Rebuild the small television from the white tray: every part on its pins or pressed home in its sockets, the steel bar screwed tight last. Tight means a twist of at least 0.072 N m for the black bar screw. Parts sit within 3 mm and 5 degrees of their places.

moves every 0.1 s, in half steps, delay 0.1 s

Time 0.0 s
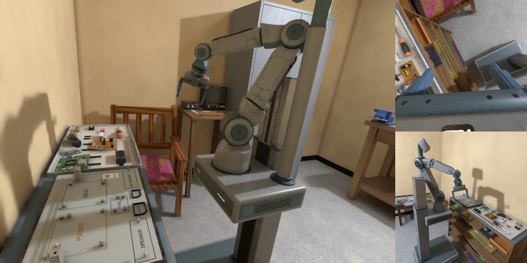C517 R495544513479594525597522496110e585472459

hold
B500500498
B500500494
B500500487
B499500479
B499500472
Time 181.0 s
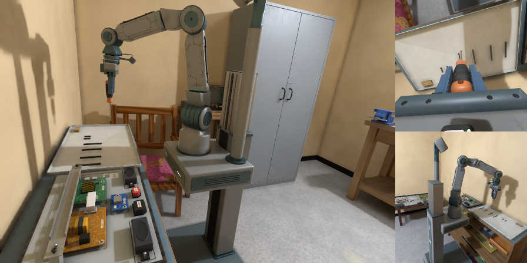C517 R406542496495600498537500407031e494462488

R501498394500396498500
R499498394500396498500
R497500392498396500500
R499500392498394500500
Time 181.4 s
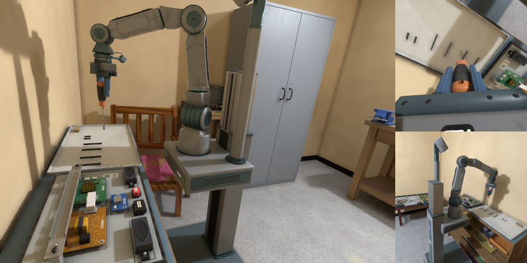C517 R406542473499600496591500459031e492462483

R499500390500394500500
R497500388500398500500e481508444
R499500386500400500500e482510442
R501498386500402500500
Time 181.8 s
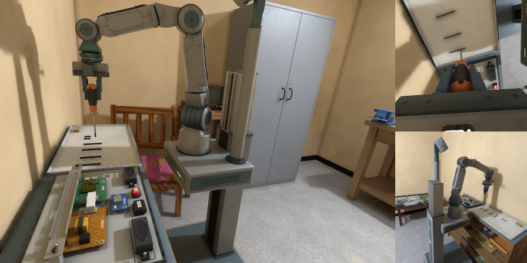C517 R406542452502600497597499524031e489463475

R501498388498406500500
R501500390498410500500
R503502394498414502500
R504506406500420502500
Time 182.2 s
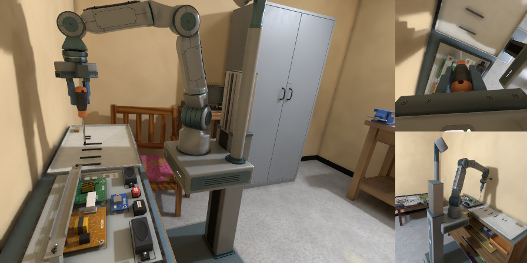C517 R407542425503600499553499585031e484467462

R502514424500426500500
R501526452498432500500e485514470
R499534476498440500500
R502522492500448500500
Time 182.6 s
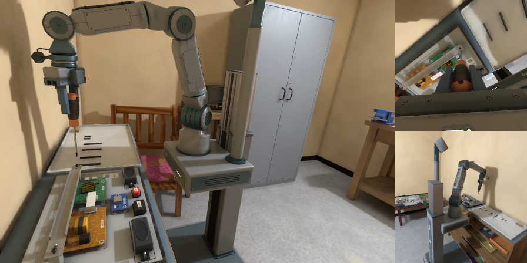C517 R407547414503600501505499600031e481470455

R500508498500458500500
R500500500498476500500
hold
R500498502500498500500
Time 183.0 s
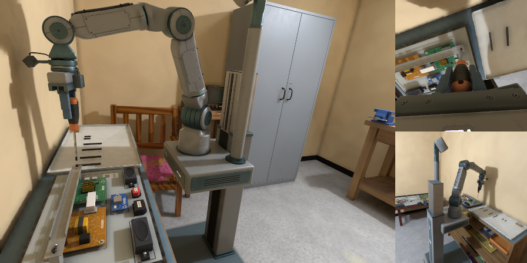C517 R407548413503600501485500599031e480470456

hold
hold
R498506500
R496514502500502500500
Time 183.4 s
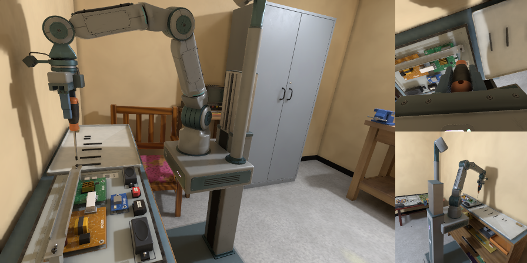C517 R407548413503600501485499599031e480470456

R498516502
R500514500
R500512500
R500512500
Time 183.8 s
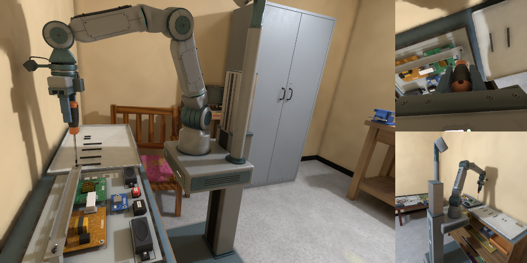C517 R407552413503600501485499599031e479471455

R500510500
R500508500
hold
hold
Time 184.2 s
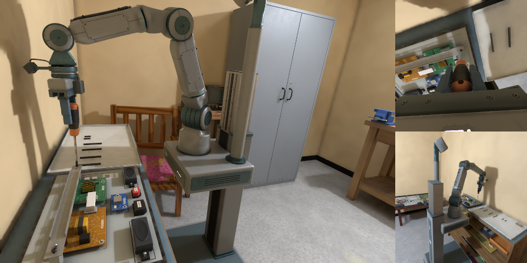C517 R407552413504600501485500599031e479471455

R498510502500544500500
R500512504500586500500e510502488
R500514504502606502500e516502486
R502512504502608502500e516502488
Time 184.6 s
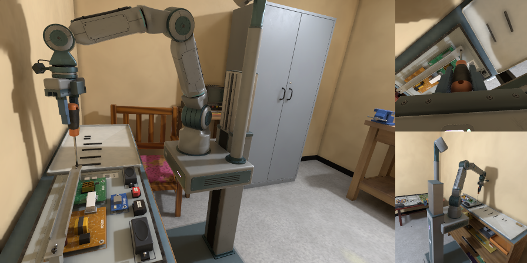C517 R407553414503600499534500594031e481471453

R502512504502608500500e516502488
R502512504502608500500e516502488
R504512502502608500500e518502486
R504512502502608500500e518502484
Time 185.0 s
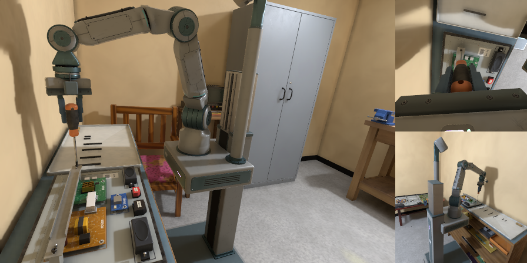C517 R407552415502600497591500542031e484471452

R506512502502608498500e520504481
R506512500502608498500e519506477
R506512498502608498500e519508473
R506512498502608498500e519510469
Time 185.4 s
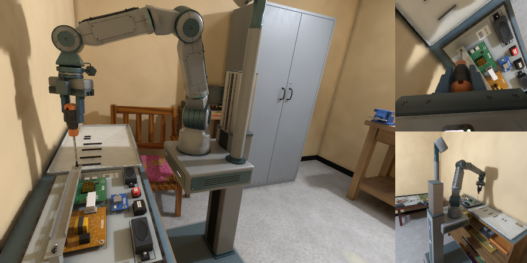C517 R408552415499600496594500466031e489472448

R506512496502608498500
R506512496502608498500
R504510494502608498500e521522457
R504506494502598498500e519524455
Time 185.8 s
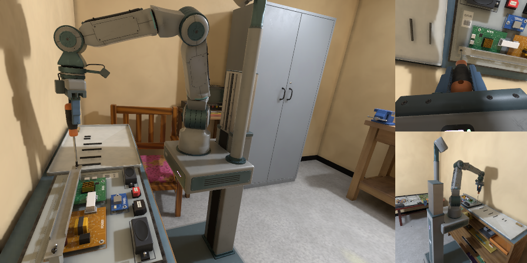C517 R409552415497600498543499410031e493474442

R502498496502546498500
R502492500500484498500
R500488504498432498500
R498490506498400498500e481480539
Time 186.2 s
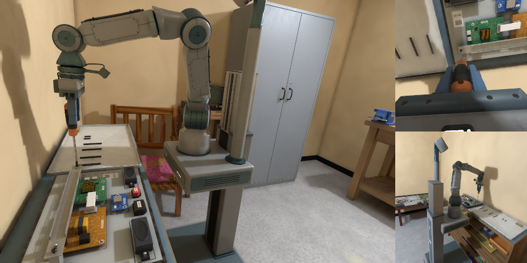C517 R409551414497600498544500410031e493474442

R496496504498388500500e479484535
R494500502500386500500
R494498502500384502500
R494498502498384500500e481494523
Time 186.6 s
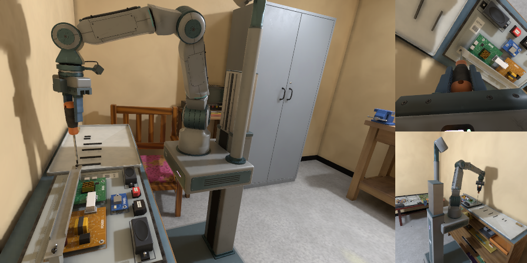C517 R408551415500600497596500472031e488471449

R496498500498384500500
R494500498500384500500
R494500498498386500500
R496498498498386500500e484500508
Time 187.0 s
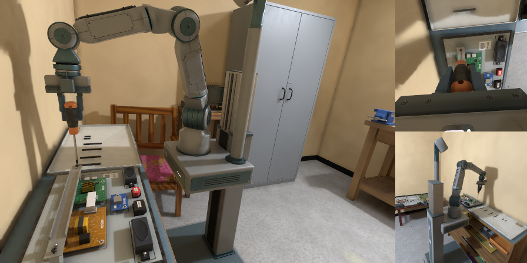C517 R407551415503600498585499553031e483471453

R498498496498384502500
R498500494500384500500
R498502496500384500500
R498506496498392500500
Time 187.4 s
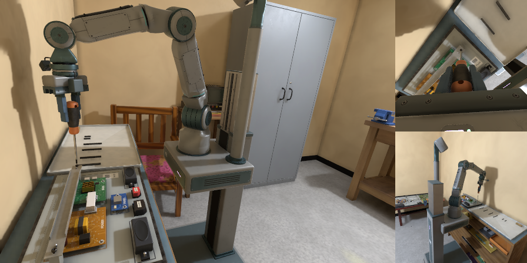C517 R407551414503600500516499599031e480471454

R502510496498432500500
R502514500500474500500
R500512500
hold
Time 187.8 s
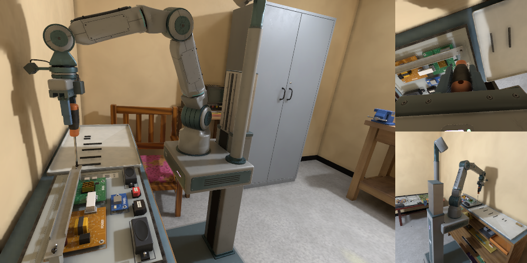C517 R407553414503600501485500599031e479471455

hold
R500508502502548500500e508504486
R500510504502594500500e514504484
R502510504502614500500e516502486
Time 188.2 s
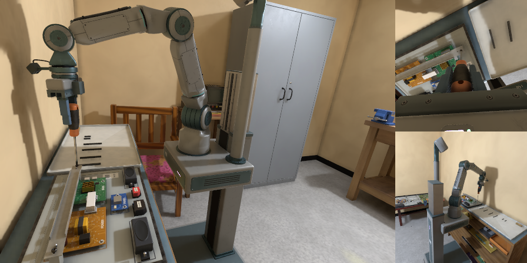C517 R407553414503600500517500599031e480471454

R502510506502616500500e516502488
R504510504502618500500e516502486
R504510504502618500500e518502486
R504510502502616498500e518502484
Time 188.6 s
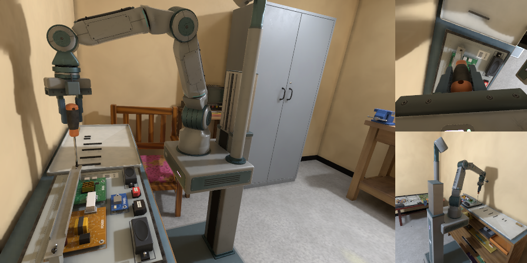C517 R407553415502600497579500562031e483471452

R506510502502616498500e518504482
R506512500502616498500e521504479
R508512500502618498500e521508475
R506512498502618498500e523510469
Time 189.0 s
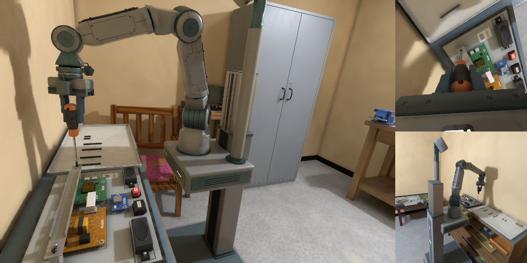C517 R408553415499600496596500473031e488471449

R506512496502616498500e523514463
R506512496502616498500e523518459
R506512494502618498500e523522453
R504512494500618498500e521528447
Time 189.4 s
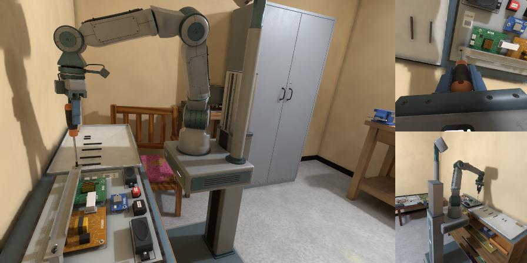C517 R409552415496600498544500410031e493474441

R504512494500616498500e519534443
R502512492500616498500
R502512492502616498500
R500512492500618498500e506546440
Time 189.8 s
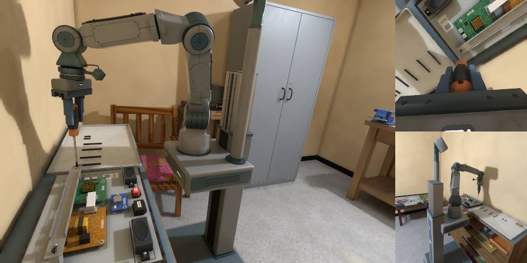C517 R409552414496600501463499407031e497481431

R498512494500618498500e504550440
R498512494500616498500e498552442
R496512494500616498500e495552448
R496512496500618498500e493552452
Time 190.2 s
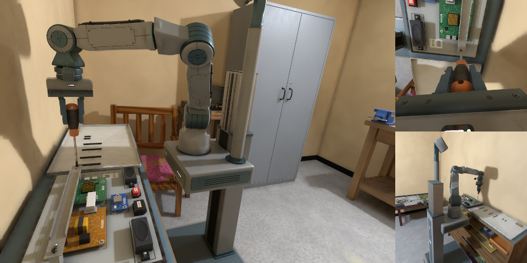C517 R409552413498600503406499465031e497491419

R496512496502618498500e489552456
R496512496502616500500e489552460
R496512498502616500500e487550464
R496512502500616500500e485548468
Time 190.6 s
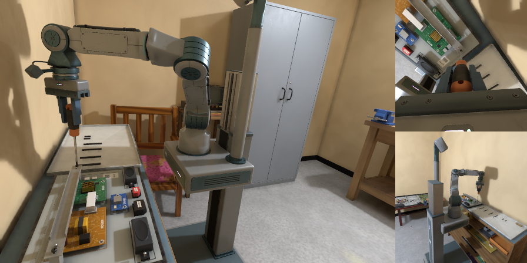C517 R408553413501600503411499547031e495501412

R496512502500616498500e485546472
R496508502500618498500e485544474
R498504502502606500500e487538478
R500498500502550500500
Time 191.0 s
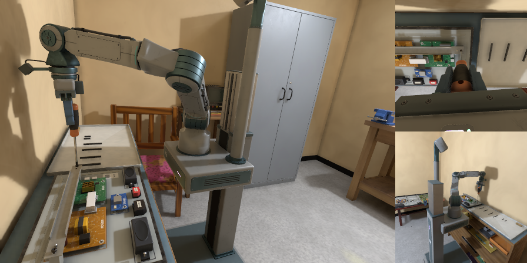C517 R407553414503600501473500596031e491509407

R502492498500486500500
R502490496498432500500
R504492496498398500500e515464520
R506496496498384500500e517462522
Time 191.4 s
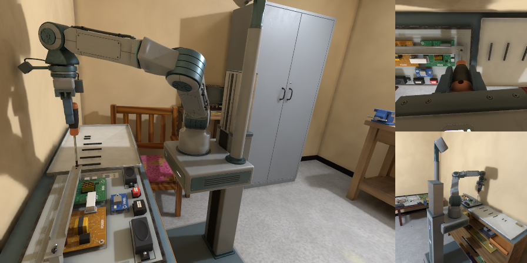C517 R407551413503600502447500585031e492507408

R506500496498382502500
R504500500498382502500
R506498500500380500500e515456536
R506498500500380500500
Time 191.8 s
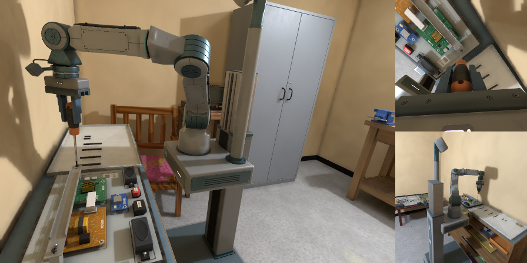C517 R408551412500600503400499504031e496495416

R506500502498382500500
R506498504498382500500e507452546
R504498506500382500500
R502500504500380500500
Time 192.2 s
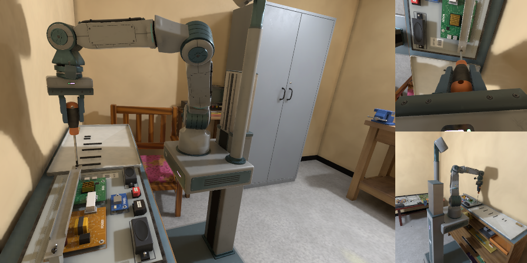C517 R409551413497600502425499434031e498487423

R502500506498380500500e491456556
R500498508498382500500
R500498506498382500500
R498498506498382500500e481470551
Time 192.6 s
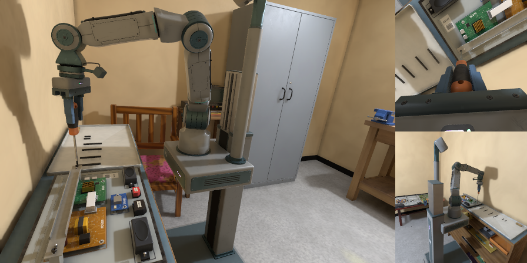C517 R410551414497600499513499401031e495476438

R498500506498380500500
R498500504500380502500
R496498504500382502500e479486535
R494498502500382500500
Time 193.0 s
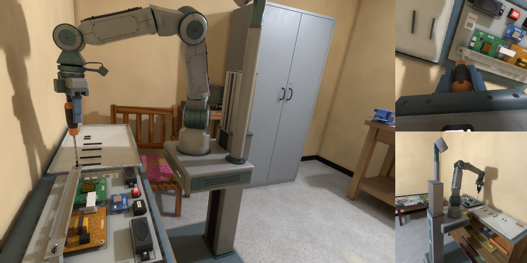C517 R409551415498600497585500447031e490472447

R494500500500382500500
R494498500498382500500e479496521
R494498500498380500500
R496500496498380500500
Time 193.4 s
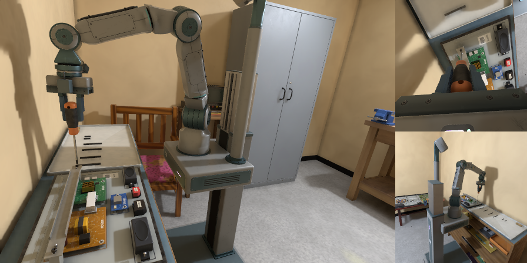C517 R408551415501600497595499530031e485471451

R494500498500382500500
R496498498500382500500e484500506
R498498494498380500500
R500502494498380500500
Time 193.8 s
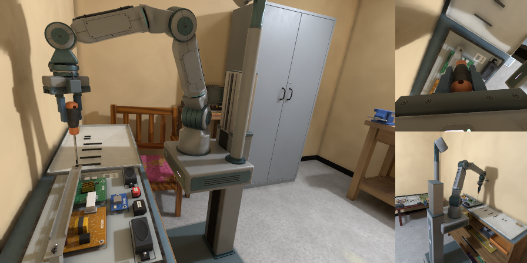C517 R407551414503600500538499593031e481471454

R500504496498390500500
R500510498500430500500
R500516498500472500500
Re502504490
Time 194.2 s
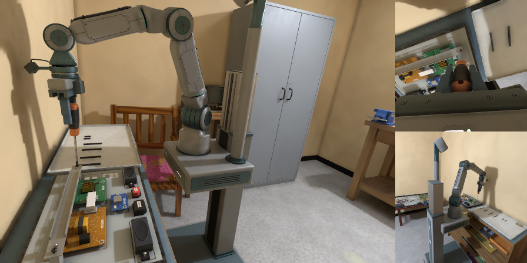C517 R407553413503600501485500599031e479471455

R500508500
hold
hold
R500510502500548500500
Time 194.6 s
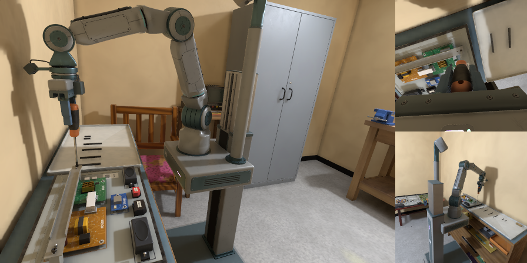C517 R407553414503600501485500599031e480471454

R500510504500594500500
R502510504502616500500
R502510504502616500500e516502484
R504510504502616500500e518502482
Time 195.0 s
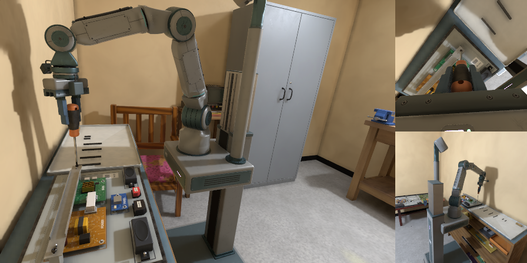C517 R407553414503600499547500589031e481471454

R504510504500618500500e518502484
R504510504500618498500e518504484
R506510502502618498500
R508510500502616498500
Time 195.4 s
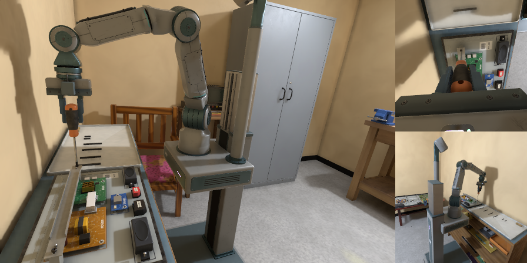C517 R408553415501600496597500525031e485471451

R508512498502616498500e521508473
R506512498502618498500e523512465
R506512496502618498500e523514463
R506512496502616498500e523518459
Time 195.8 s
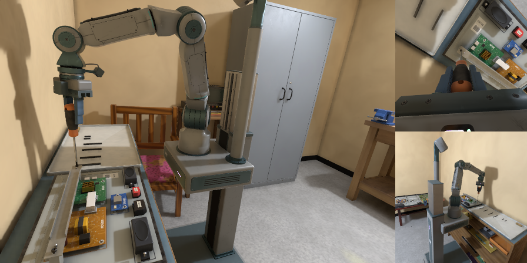C517 R409553415498600497577500436031e491473445

R506512496500616498500e523524453
R504512494502618498500
R504512492502618498500
R502512492502618498500e514538442
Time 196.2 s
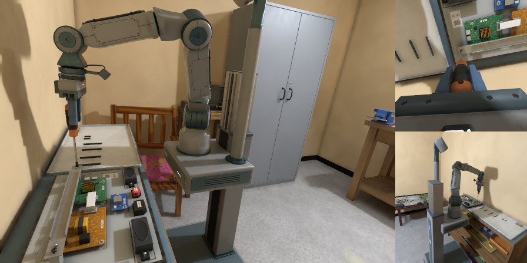C517 R409553414496600499504500400031e495478436

R500512494500616498500e514544438
R500512494500616498500e508548438
R498512492500618498500e504550442
R498512494502618498500e501552444
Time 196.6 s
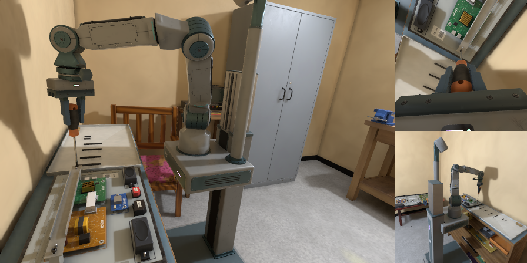C517 R409553413497600502428499430031e497487424

R496512494502616498500e497552448
R496512496500616500500e495552454
R496512498500618500500e491552456
R496512498502618500500e489552460
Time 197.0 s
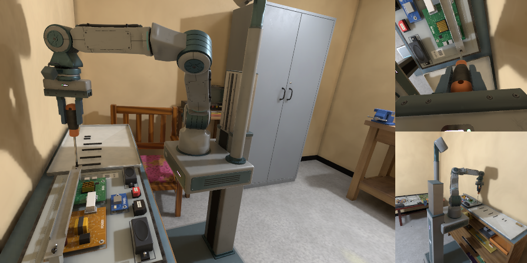C517 R408553413499600503400499507031e496497415

R496512498502616498500e485550464
R496512500502616498500e485548468
R496512502502616500500e485546470
R498508502502618500500e485544474
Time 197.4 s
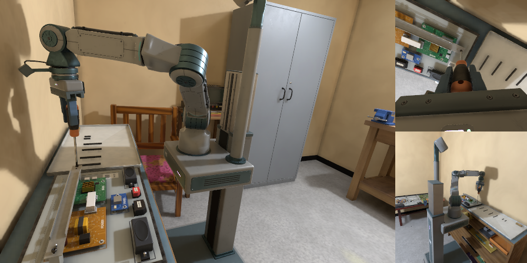C517 R407553413502600503430499571031e494503410

R498504502500606500500e487538480
R500498500500550500500
R502492498500486500500
R502490496498432500500
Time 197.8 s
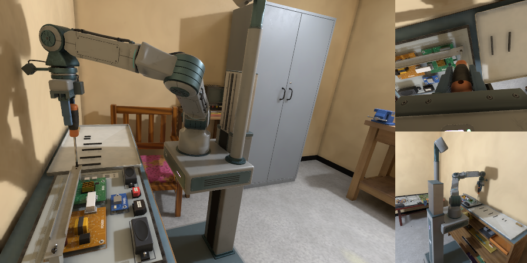C517 R407552413503600502470499595031e492509407

R504492496498400500500e513462520
R504496496498384500500e517462522
R506500496498382500500
R506500500498382500500
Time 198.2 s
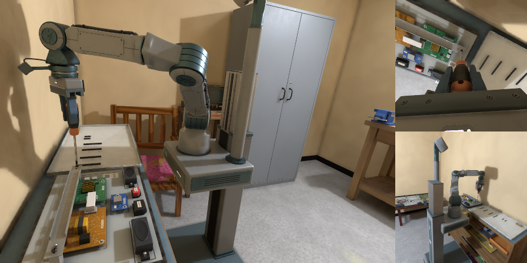C517 R408552412501600503411500546031e494501412

R506498502500380502500e517454534
R506498500500380502500
R506500500498382500500
R506500504498382500500e505452546
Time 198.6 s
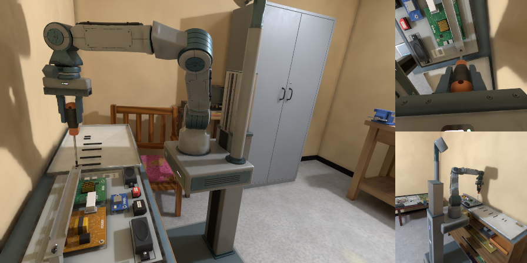C517 R409552412498600503408499461031e497490421

R504498506498380500500
R504498504500380500500
R502498508500382500500e491458554
R500498508498382500500e489464552
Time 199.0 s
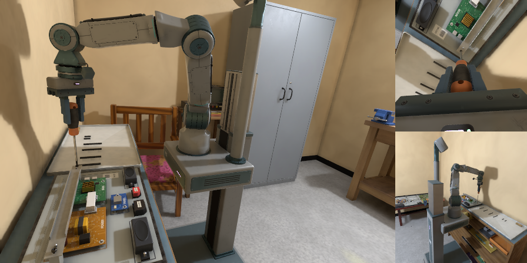C517 R410551414497600501470500404031e497480432

R500500506498382500500e483466554
R498500506500380500500
R498498506500380502500
R496498504498382500500e479480541
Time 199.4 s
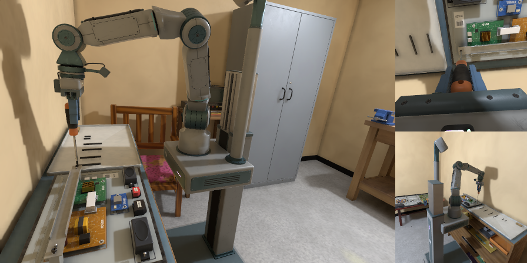C517 R409552415498600498554500416031e492474443

R496498504498382500500
R494500502500382500500
R494498502500380500500e479494523
R494498500498380500500
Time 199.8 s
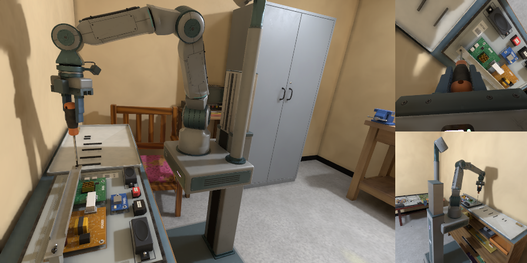C517 R408552415500600497597500476031e489471448

R494500498498382500500
R494500498498382500500
R496498498500380500500e484500508
R496498496498380502500
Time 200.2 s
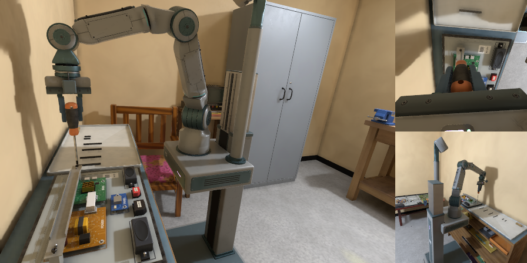C517 R407552415503600498580499559031e484471452

R498500494498382500500
R498502496500382500500
R500504494500390500500e490502504
R502510496498430500500
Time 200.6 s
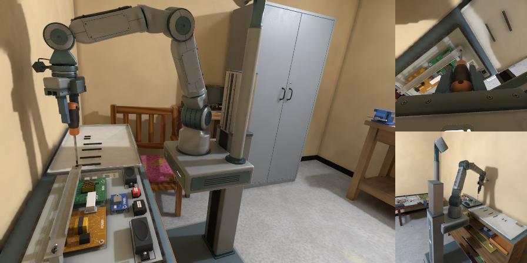C517 R407552414503600501498499600031e480471454

R500514498498472500500
R500512500
R500508500
hold
hold
